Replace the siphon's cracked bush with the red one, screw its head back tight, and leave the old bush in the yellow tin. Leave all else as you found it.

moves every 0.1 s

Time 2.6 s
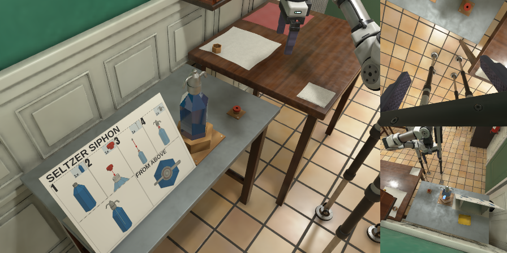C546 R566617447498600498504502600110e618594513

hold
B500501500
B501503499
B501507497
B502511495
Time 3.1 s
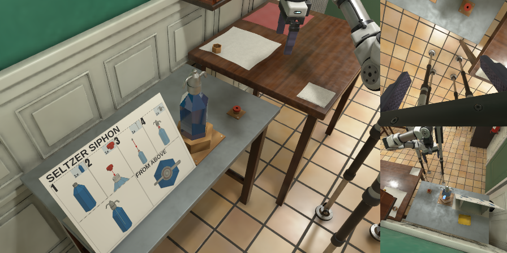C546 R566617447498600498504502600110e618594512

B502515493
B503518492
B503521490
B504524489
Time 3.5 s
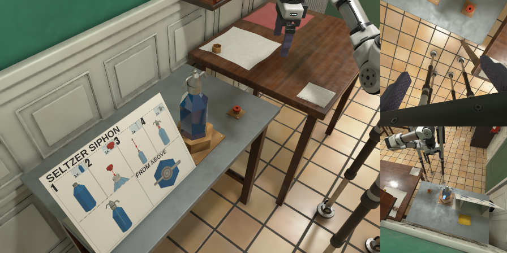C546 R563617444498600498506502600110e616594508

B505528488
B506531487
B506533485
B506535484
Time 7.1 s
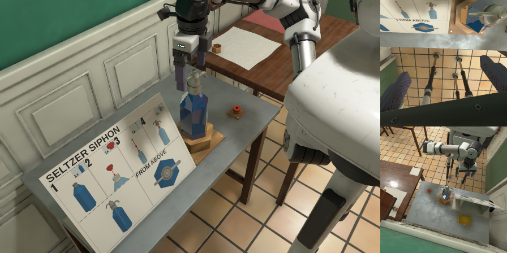C546 R499617407498600499542502591110e572594447

R501504514500523500500
R503507522500536499500
R504508527499544499500e524491492
R504509529499549499500e519499497
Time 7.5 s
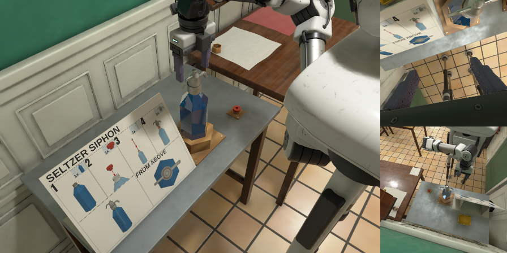C546 R500620414498600499578502563074e580591444

R503509530500549500500e515501498
R503509530501550499500e512504500
R504508530500550499500e512501498
R504509530500550499500e510505501
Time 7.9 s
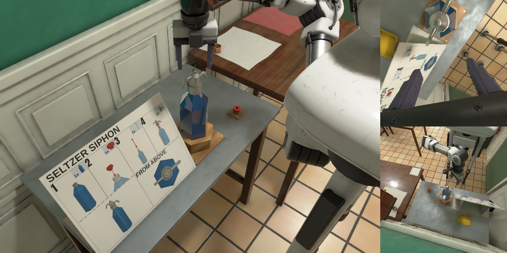C546 R501623427499600499600501498070e586592444

R504509530501550499500e510501499
R504509529501550500500e508505501
R503509528501548500500e508500498
R503508523500539500500
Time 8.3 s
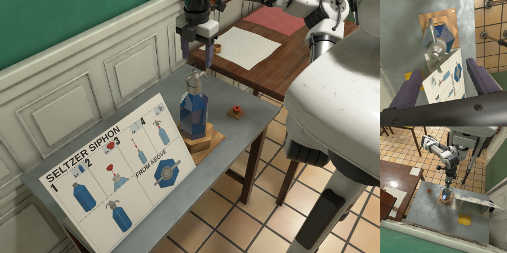C546 R503627438500600500575500434070e589593444

R502505518500529500500
R501502509501516500500
hold
hold
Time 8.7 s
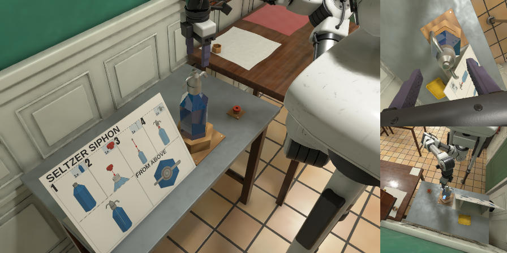C546 R503629443500600500554500416070e591590442

R499506499
R497514497500498500500
R495525495
R494532494499497500500
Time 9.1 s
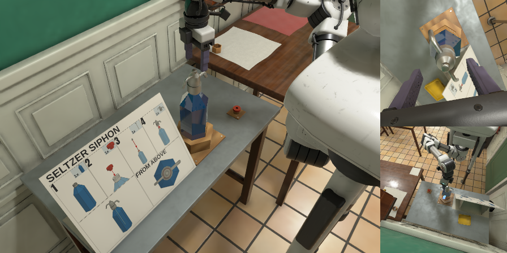C546 R502634442500600500556500417070e591592443

R495535496
R497534498e499516509
R499532499
R500529499
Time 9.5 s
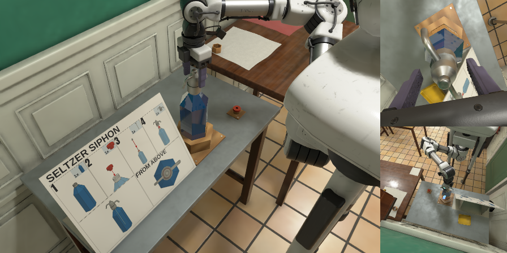C546 R501648441500600500557500418070e590598446

R500521500
R500513500
hold
hold
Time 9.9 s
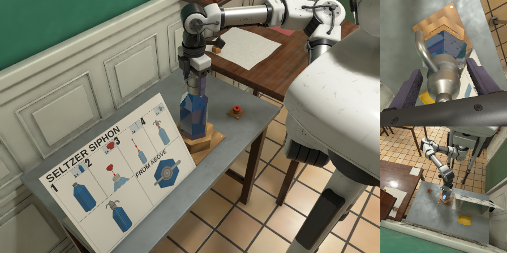C546 R501654441500600500557500418070e590600447

R500500500
hold
R500500500500500500460
R500500500500500500460
R500500500500500500460
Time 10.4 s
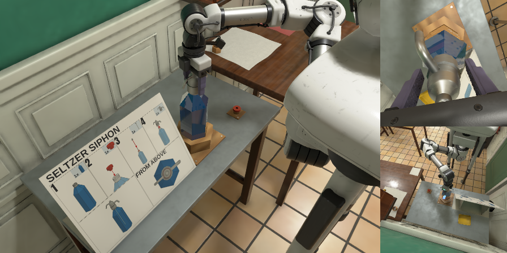C546 R501654441500600500557500418059e591600447

R500500500500500500460
R500500500500500500460
R500500500500500500490
R500500500500498500490
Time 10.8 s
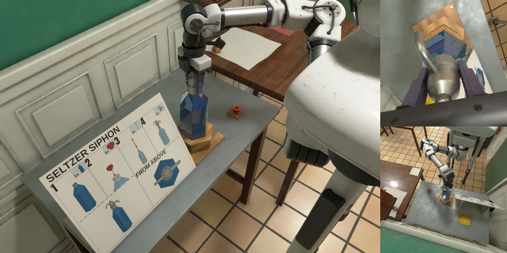C546 R501654441500600500557500418045e591600447

R500500500500493500490
R500500500500485500500
R500499500500471500500
R500499500500458500500
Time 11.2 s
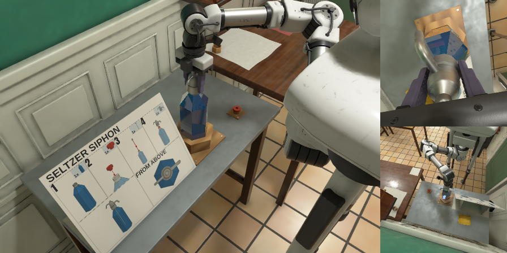C546 R501654441500600500579500438045e590603448

R500499500500449500500e495523510
R500499500500446500500
R500499500500445500500
R500499500500445499500e497511504
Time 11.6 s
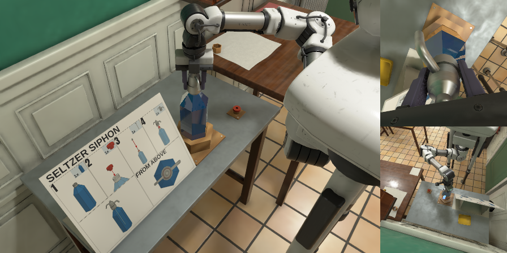C546 R501654441500600500600500509045e589611452

R500499500500445499500e498505502
R500499500500445499500e498502501
R500499500500444499500e499496499
R500499500500444499500e499497499
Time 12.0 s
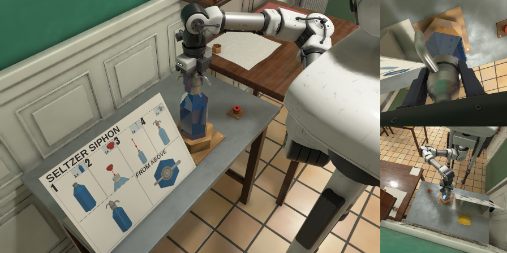C546 R501654441499600500564500577045e589613453

R500499500500445499500e500496499
R500499500500445499500
R500499500500444499500e499496499
R500499500500444499500
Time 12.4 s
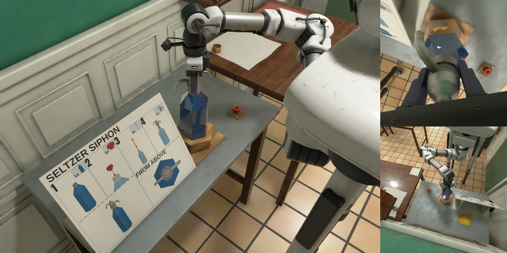C546 R501654441499600500491500600045e589613453

R500499500500445499500e499496499
R500499500500445499500e498498500
R500499500500445499500e500493498
R500499500500444499500e499496499
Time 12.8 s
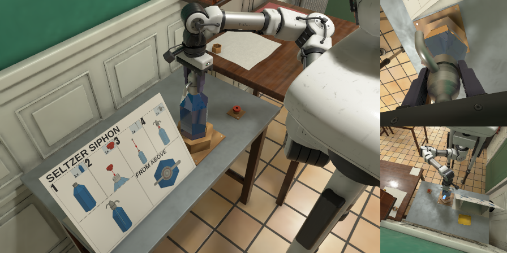C546 R501654441499600499424500565045e589613453

R500499500500444499500e498499500
R500499500500445499500e498498500
R500499500500445499500
R500499500501444499500e499498500
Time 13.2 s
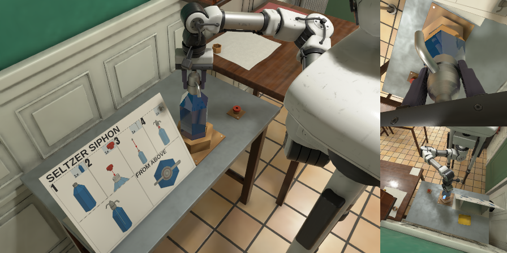C546 R501654441499600499400499492045e588613453

R500499500501444499500e499498500
R500499500500445499500e501493498
R500499500500445499500e498499500
R500499500500445499500e497502501
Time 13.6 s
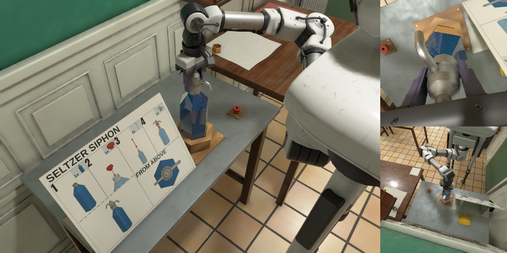C546 R501654441499600499435499424045e588613453

R500499500500447499500e499499500
R500499500500451499500
R500499500500463499500
R500499500500475499500e497504502
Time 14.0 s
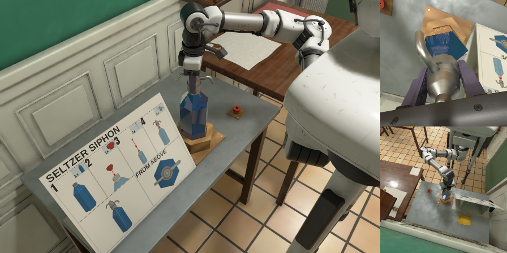C546 R501654441500600499490499401045e588615453

R500499500500488499500
hold
hold
R500499500501500499518
hold
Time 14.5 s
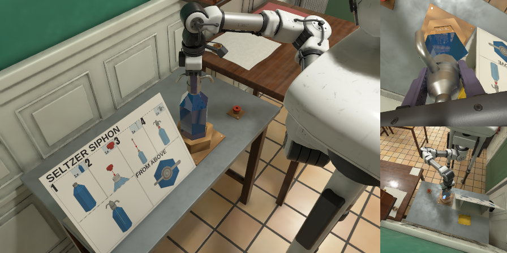C546 R501653441500600500497500400045e588615453

hold
hold
hold
R500500500500500500500
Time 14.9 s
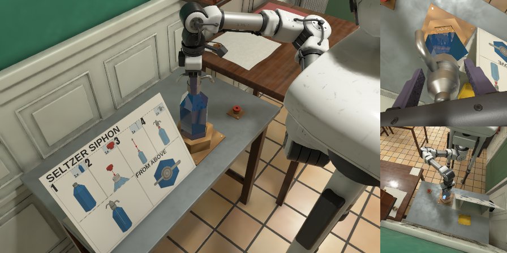C546 R501653441500600500497500400063e587615453

R500499500
R500493500
R500483500
R500469500500501500500
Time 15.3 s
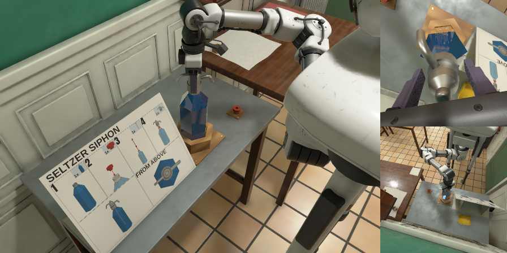C546 R501650441500600500497500400063e587613453

R500459500500506500500
R500465499500520500500
R500478499500537500500
R500491500500550500500e507471486
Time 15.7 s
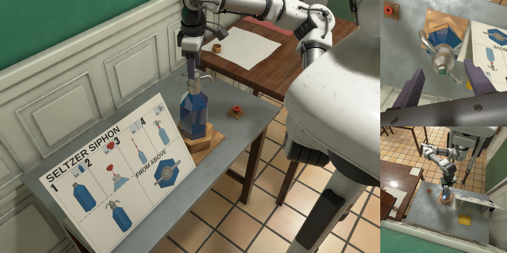C546 R501637441500600500471500404063e586604450

R500497501501558500500e508470485
R501499500501561500500e505484491
R500500500500561501500e502497498
R500501500500561501500e501500500
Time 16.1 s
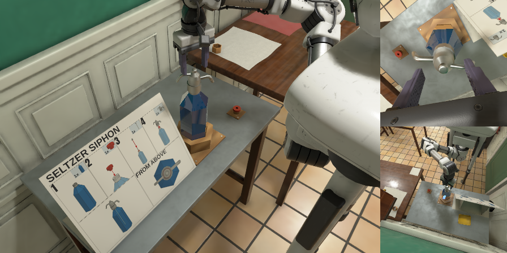C546 R501636441500600500410500457063e588597446

R500500501500562500500e500500500
R500500500500562500500e499503502
R500500500500561500500e500502501
R500500500501561500500e501499500
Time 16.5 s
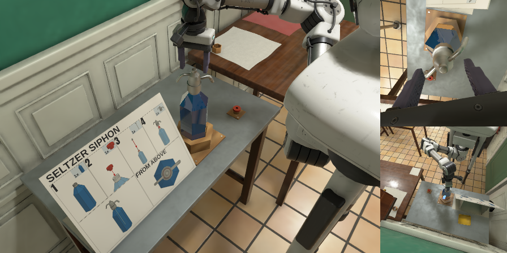C546 R501636441500600499409500541063e588597447

R500500500501561500500e501498499
R500500500501562501500e501497498
R500500500500562501500e501499499
R500500500500561500500e500502501
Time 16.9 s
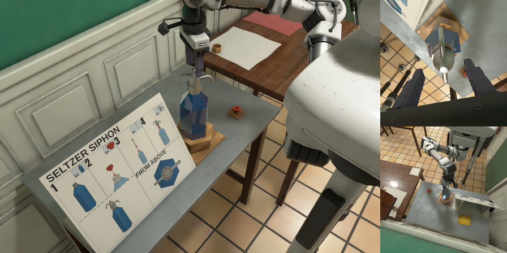C546 R501636441500600500473500596063e589596446

R500500500500561500500e499502501
R500500500501562500500e500499499
R500500500501562500500e500501501
R500500500501561500500e499502501
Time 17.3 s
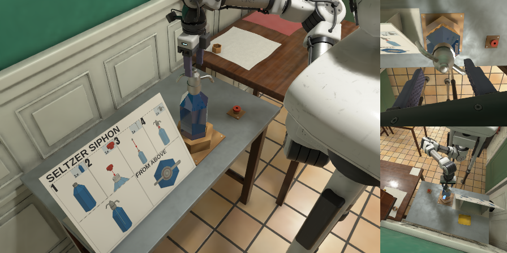C546 R501636441500600500556500583063e588597446

R500500500500561501500e500500500
R500500500500561500500e500501500
R500499500500562500500e499501501
R500500500501562500500e500498499
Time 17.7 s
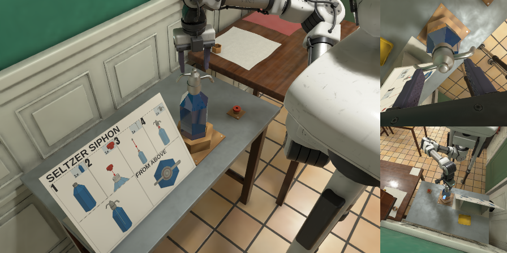C546 R501636441500600500599500512063e588597446

R500500500501561500500e500498499
R500501500501561500500e500499500
R500502500500559500500e500500500
R500510500500549500500
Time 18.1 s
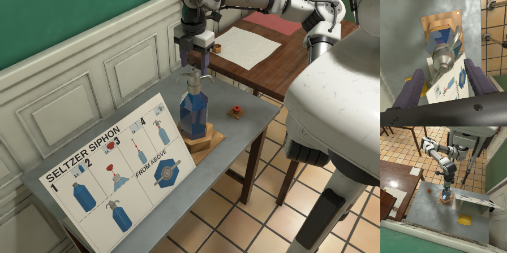C546 R501636441500600500574500433063e588596446

R500520500500536500500
R500531500500520500500
R500537500e504513506
R500533500e503515507
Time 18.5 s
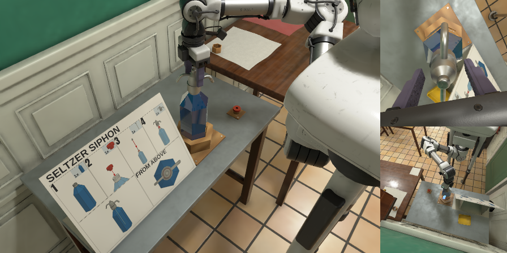C546 R501648441501600500547500412063e590597446

R500522500e502511505
R500510500
hold
hold
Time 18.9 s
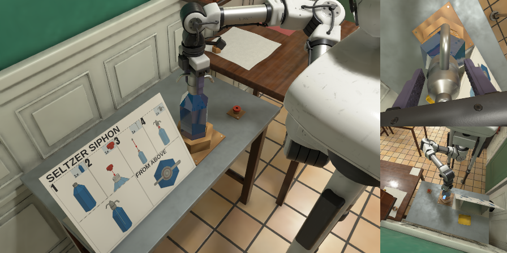C546 R501654441500600500548500412063e590600447

hold
R500499500500500500460
R500500500500500500460
R500500500500500500460
R500500500500500500460
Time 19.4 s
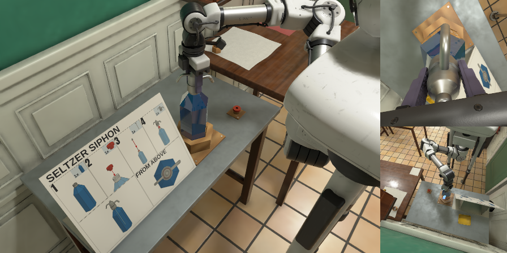C546 R501653441500600500548500412045e590600447

R500500500500500500490
R500500500500500500490
R500500500500496500490
R500500500500490500500
R500500500500477500500
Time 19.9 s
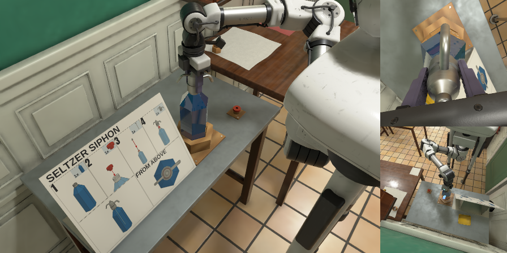C546 R501653441500600500556500417045e590600448

R500499500500463500500
R500499500500452500500
R500499500500447500500e496524510
R500499500499444500500
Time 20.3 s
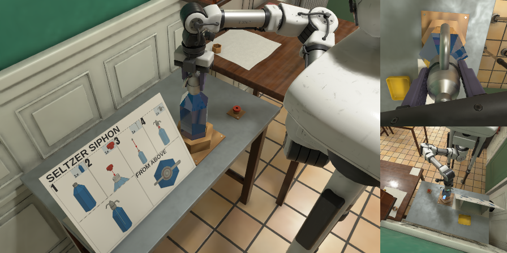C546 R501653441500600501596500470045e589608451

R500499500499443500500e496515506
R500499499499444500500e499505502
R500499499499444499500
R500499500499444499500e499500500
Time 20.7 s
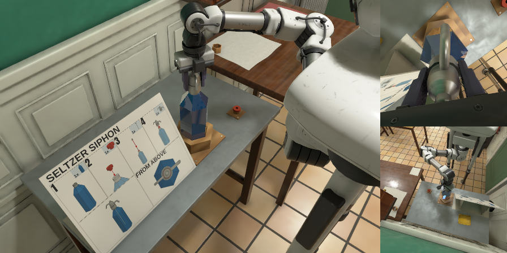C546 R501653441499600501588500548045e588613453

R500499500499443499500e499499500
R500499499499444499500e501493498
R500499499499443499500
R500499500499443499500e499499500
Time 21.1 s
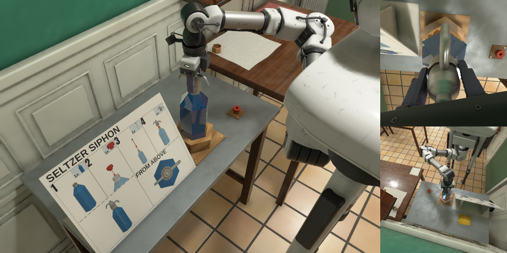C546 R501653441499600500527500596045e589612453

R500499500500443499500e498499500
R500499499500444499500e500493498
R500499500500444499500e498499500
R500499500500444499500e498501501
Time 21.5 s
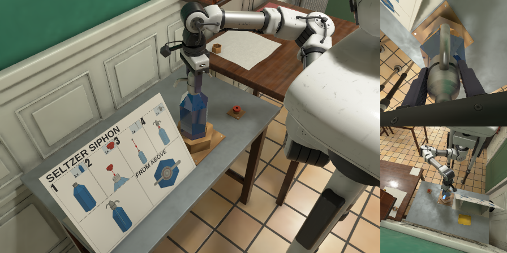C546 R501653441499600500450500587045e589612452

R500499500500444499500e498499500
R500499500500443499500e499496499
R500499500500443499500e499497499
R500499500500444499500e498498500
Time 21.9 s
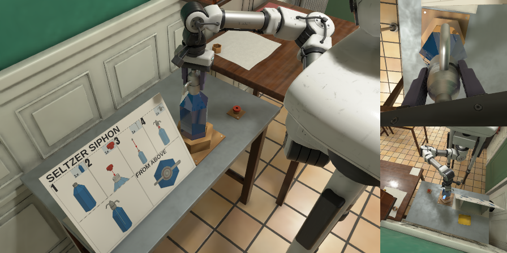C546 R501653441499600500403499525045e589612452

R500499500500444499500e499496499
R500499500500443499500
R500499500500443499500e498499500
R500499500500444499500e498498500
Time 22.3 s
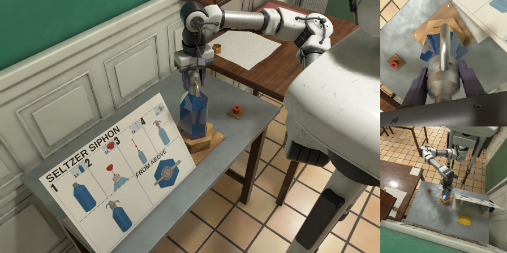C546 R501653441500600499415499448045e588613453

R501499499501444499500e501493498
R500499500501445499500e498499500
R500499500500447499500
R500499500501455499500
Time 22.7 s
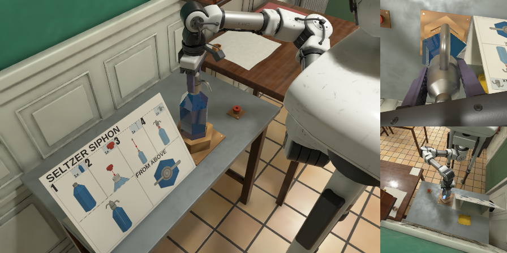C546 R501653441500600499474499404045e588614453

R500499500501468499500
R500499500501481499500
hold
hold
